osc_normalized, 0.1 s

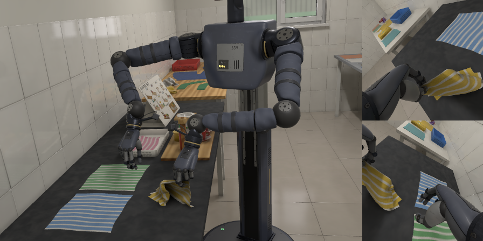R 498 -245 129, -9 7 -99, 99 14 -8, 30, tips 15 25 124, 24 69 125, 6 70 125, -10 40 66, -22 39 60. L 506 -16 101, -12 -10 -99, -99 -6 12, 0, tips 16 -43 122, 22 -57 125, 8 -54 124, -10 -43 56, -22 -42 51. Base. Camera 1423 658 706, -77 -55 -31, -56 83 -8

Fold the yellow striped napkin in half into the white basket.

[0.015, 0.042, -0.020, -0.012, 0.007, 0.019, 0.39, 0.000, 0.000, 0.000, 0.000, 0.000, 0.000, 0.000, 0.000, 0.000, 0.000, 0.000, 0.000, 0.000, 0.000, 0.000, 0.006, 0.051, -0.034, -0.010, 0.022, 0.015, 1.00, 0.000, 0.000, 0.000, 0.000, 0.000, 0.000, 0.000, 0.000, 0.000, 0.000, 0.000, 0.000, 0.000, 0.000, 0.000, 0.000, 0.000, 0.000]
